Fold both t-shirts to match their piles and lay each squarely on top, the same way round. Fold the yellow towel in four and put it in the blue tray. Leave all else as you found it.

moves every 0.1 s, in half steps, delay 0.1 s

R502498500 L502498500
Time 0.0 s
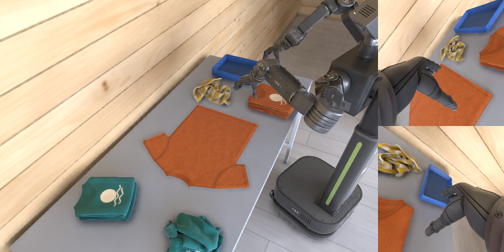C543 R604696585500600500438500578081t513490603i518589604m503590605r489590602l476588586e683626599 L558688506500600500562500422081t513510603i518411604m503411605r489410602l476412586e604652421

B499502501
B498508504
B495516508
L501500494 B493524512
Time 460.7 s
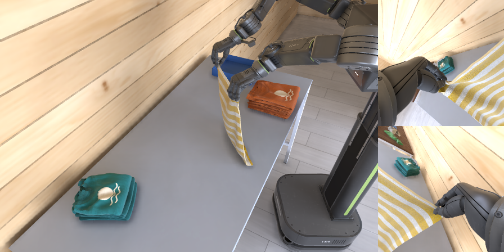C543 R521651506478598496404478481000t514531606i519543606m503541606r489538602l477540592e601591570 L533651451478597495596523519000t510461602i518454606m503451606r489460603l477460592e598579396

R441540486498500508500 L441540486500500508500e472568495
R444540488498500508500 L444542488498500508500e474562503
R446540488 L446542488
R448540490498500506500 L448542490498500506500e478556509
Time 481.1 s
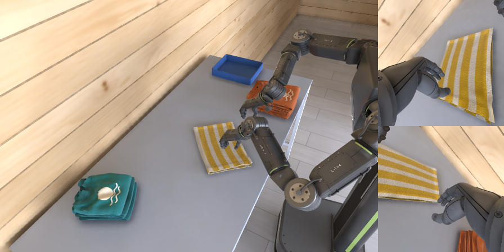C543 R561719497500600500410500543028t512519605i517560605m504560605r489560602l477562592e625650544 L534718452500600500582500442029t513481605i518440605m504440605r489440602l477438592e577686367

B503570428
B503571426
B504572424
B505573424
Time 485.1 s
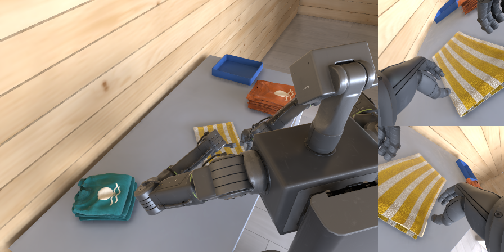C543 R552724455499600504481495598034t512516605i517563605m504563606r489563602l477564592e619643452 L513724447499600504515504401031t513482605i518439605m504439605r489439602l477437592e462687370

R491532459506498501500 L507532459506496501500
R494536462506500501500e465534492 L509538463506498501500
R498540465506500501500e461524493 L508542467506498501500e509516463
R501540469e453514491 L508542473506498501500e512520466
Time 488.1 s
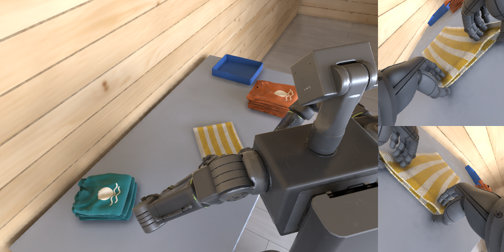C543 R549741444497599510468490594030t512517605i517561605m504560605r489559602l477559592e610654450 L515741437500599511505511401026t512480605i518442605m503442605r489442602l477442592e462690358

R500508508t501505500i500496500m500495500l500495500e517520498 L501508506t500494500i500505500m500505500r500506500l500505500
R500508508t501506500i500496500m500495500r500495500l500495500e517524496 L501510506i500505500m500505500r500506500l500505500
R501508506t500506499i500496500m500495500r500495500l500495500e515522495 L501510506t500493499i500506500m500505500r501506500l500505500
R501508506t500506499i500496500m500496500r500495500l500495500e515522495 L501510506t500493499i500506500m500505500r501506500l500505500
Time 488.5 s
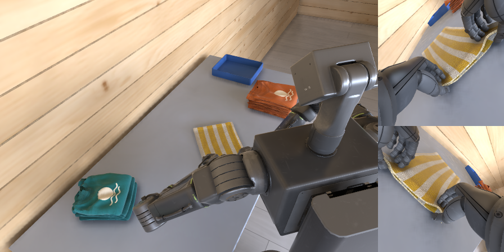C543 R549741446497599510468490594022t512521605i517556605m504555605r489554602l477554592e613657449 L515741439500599511505511401018t512477605i518447606m503447605r489448603l476448592e462690359

R500508508t500506499m500496500r500495500l500495500 L500510508t500493499i500506499m500505500r500507499l501505500
R501508506500500500500t500504500i500497500m500496500r500495500l500495500 Lt500494500i500506500m500504501r500506499l501505500
R501508506i500497501m500497501r500495500l501495500 L499510504t500499500i500501500m500504501r500506500l500505500
R501508506t500504500m500497501r500495500l501495500 Lm500504500r500505500l500505500
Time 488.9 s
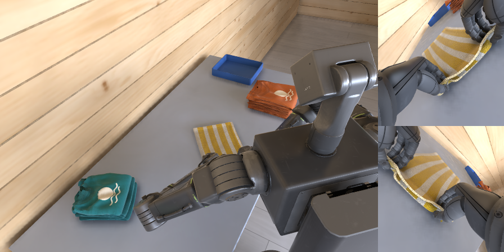C543 R548741447497599510467489594012t513526604i517551604m504550604r489548602l476547592e615659449 L515740440500599511505511401009t513474605i517453606m503453605r489455602l477454592e462690359

Rt500505500i500497501m500497501r500495500l500495500 Lt499495499i500502500m500501500r500504500
Rt500506500i500496500m500497501r500495500l500495500 Lt500482495i500508498m500503499
Rt500507500i500496500m500497501r500494500 Lt502471488i499514494m500505497
R502510499t500503499i500495500m500496500r500494500 Lt504464482i499518491m501508496
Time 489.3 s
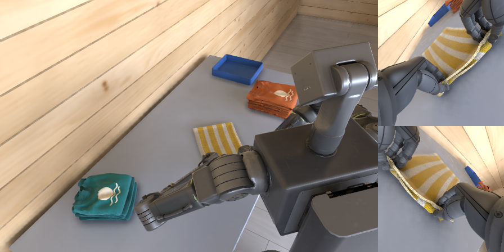C543 R548740448496599511467489594007t513527605i517547605m504546605r489543603l476541592e615659449 L515740440500599511505511401005t514472605i517455606m503454605r489459603l477458592e462690360

Ri501500500m500496500
Rt500513496i500496498m500498499r501499499l500501500 Lt504468483r500502500
Rt502526491i499490496m500496498 Lm500509496
Rt504536484i499484493m500493497 Ll500501500
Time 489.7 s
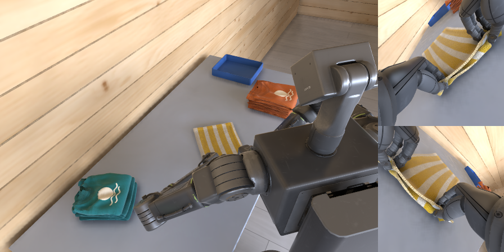C543 R548740448496599511468489594004t513528605i518546605m504545605r489540603l477541592e615659449 L515740440500599511505511401002t513469604i517455605m504454605r489459603l477458592e462690360

Rt504535482i499483492m500492496l500501500 Li499518491
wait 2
Ri500482492 Lt503468483
R502506499 L500506498
R502496499496500499500 L500496498496500501500
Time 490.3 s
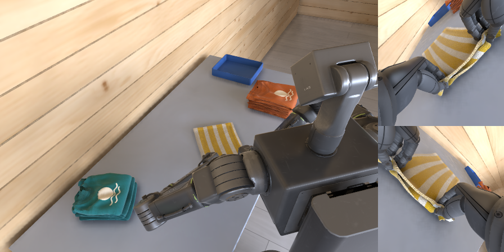C543 R548740448496599510468489594001t513532605i517546605m502545604r490540602l477542592e615659449 L515740440500599511505511401001t514469604i518456605m503455604r489460603l477459592e462690360

R502486500494500499500 L500486498494500501500
R500474502494500499500 L500476500492500500500
R499464504492500498500t503533482l500499500 L500466502492500500500i497519491r500501499
R499458504493500496500 L499458506492500500500l500501500
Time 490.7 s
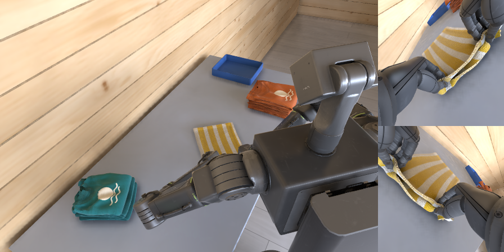C543 R548739448497600508467491594000t514533605i518546606m502545604r490540602l477542592e616658449 L515739441499600509505509401000t514466604i519455606m503457604r489461603l477459592e462690361

R500458508493500496500m502492497e506458510 L498456508492500500500i497520491m501506497
R499460512493500496500i498481491 L499458512492500500500
R499462514492500498500 L499462514492500498500
R499464514492500498500r500499500 L498466516492500498500
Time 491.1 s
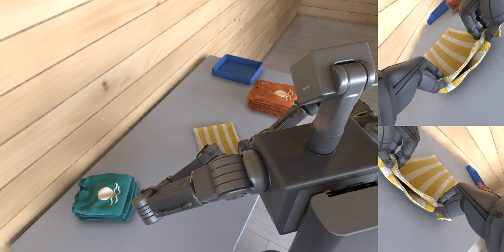C543 R548733449499600504467496594000t514533605i518546606m504545605r490540602l477541592e617652451 L514732442500600504506504400000t514466604i518455606m504457604r489462602l477460592e461688364

R501472513492498498500 L497472512
R500482508 L500482508496500501500
R501490504498500500500
hold
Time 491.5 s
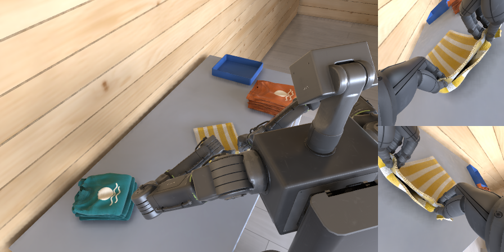C543 R548728452500600500467500594000t514533605i518546606m504545605r490539602l477541592e619648452 L514728444500600501506501400000t514466604i518455606m504458604r489462602l477460592e460686367

R502498499 L500498498
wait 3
R502500499 L502500500
R502502499
hold
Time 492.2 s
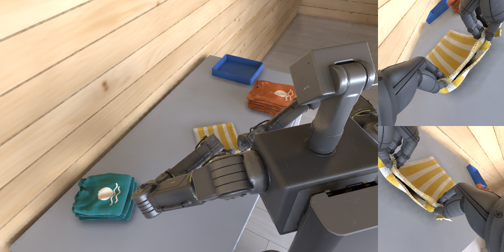C543 R548727452500600500467500594000t514533605i518546606m504545605r490539602l477541592e619648452 L514727444500600500506500400000t514466604i518455606m504458604r489462602l477460592e461686368

hold
L502500499
hold
R502498499
hold
R501490504 L499490506
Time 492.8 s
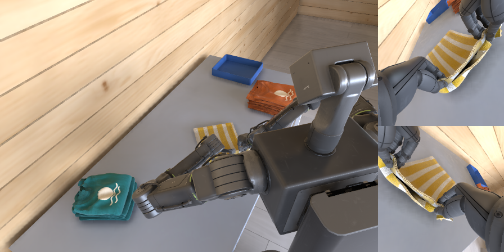C543 R548728452500600500467500594000t514533605i518546606m504545605r490539602l477541592e619648452 L514728444500600500506500400000t514466604i518455606m504458604r489462602l477460592e461687368

R501480513 L497480514
R499470520 L497470522
R498466526 L496466526
R497466530 L495466532
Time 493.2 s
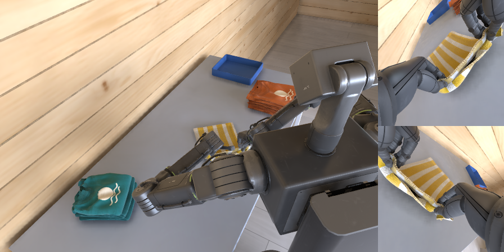C543 R548725454500600500467500594000t514533605i518546606m504545605r490539602l477541592e620646452 L513725447500600500506500400000t514466604i518455606m504458604r489462602l477460592e461686369

R496466534e504470501 L494466534e499484531
R495468538 L493468537e497476538
R494470542 L493472541e494468542
R494474546498500500500 L492474545498500500500e494464546
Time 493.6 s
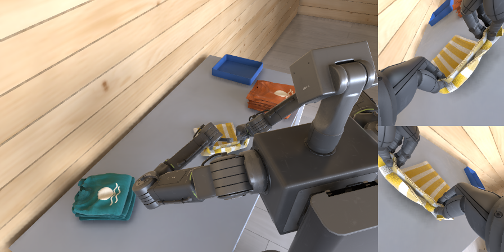C543 R547719460500600500467500594000t514533605i518546606m504545605r490539602l477541592e621642452 L512720452500600500506500400000t514466604i518455606m504458604r489462602l477460592e461684374

R493476550 L491474549e495462548
R490476553496500499500 L490476553498500500500e501466549
R489478555 L489478555498500500500e503468548
R489482557 L489482557496500499500e507468549
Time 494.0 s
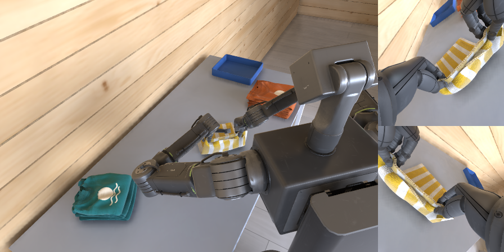C543 R545716468500600498467502594000t514533605i518546606m504545605r490539602l477541592e621638452 L511716461500600498506498400000t514466604i518455606m504458604r489462602l477460592e460678382

R490486559498500500500 L490484559e512472548
R490494559498500500500 L490492559498500500500
R490500559496500499500 L488498559498500501500
R491506557 L488506559498500501500
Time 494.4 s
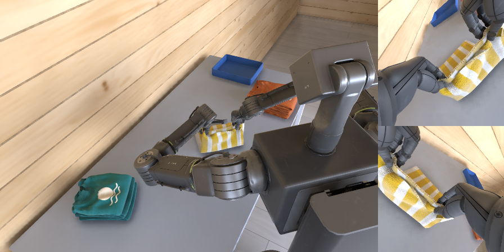C543 R543714478501600496467504594000t514533605i518546606m504545605r490539602l477541592e620637452 L509714470501600496506496400000t514466604i518455606m504458604r489462602l477460592e461674389

R491512557498500500500 L488510559498500501500
R491516557498500500500 L489516557498500500500
R491520555498500500500 L491520555498500500500
R493522550498500500500 L492522552498500500500
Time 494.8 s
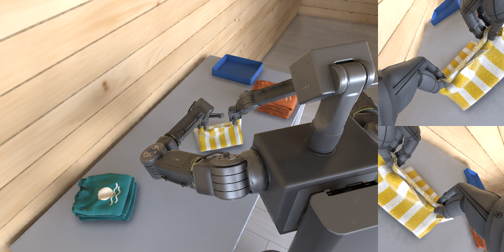C543 R541716487502600494467506594000t514533605i518546606m504544605r490539602l477541592e617639452 L507716480501600494506494400000t514466604i518455606m504458604r489462602l477460592e466673395

R492524545498500500500e466522496 L492524545498500501500
R495528540 L493526541
R493528537 L493528537
R494530534500500500500m500492496 L494532534500500500500
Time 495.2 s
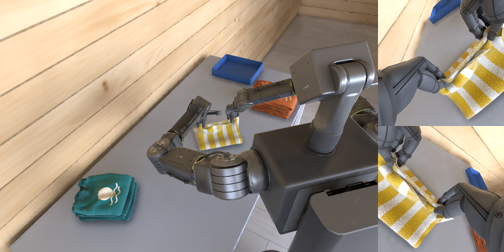C543 R540720495502600493467508594000t514533605i518546606m504544605r490539602l477541592e612643451 L505720488501600492505492400000t514466604i518455606m504458604r489462602l477460592e470674400

R495534530 L495534530
R496534526500500500500 L496534526
R497534522 L495532521500500502500
R498522516500500500500 L499522514
